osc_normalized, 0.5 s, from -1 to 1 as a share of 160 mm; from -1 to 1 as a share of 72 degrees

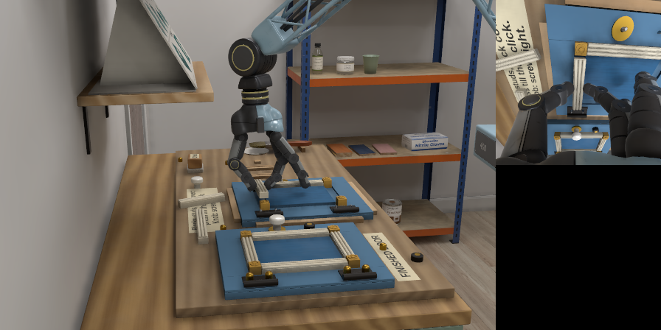R 711 34 78, -5 7 -100, -99 -12 4, 15, tips 0 -20 176, 30 107 171, 0 18 178, -30 97 176. Base. Camera 743 1292 507, 0 -95 -30, -100 1 -1

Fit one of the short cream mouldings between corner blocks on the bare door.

[0.000, -0.022, -0.063, -0.035, -0.006, -0.001, 1.00, 0.000, 0.000, 0.000, 0.000, 0.000, 0.000, 0.000, 0.000, 0.000, 0.000, 0.000, 0.000, 0.000, 0.000, 0.000]
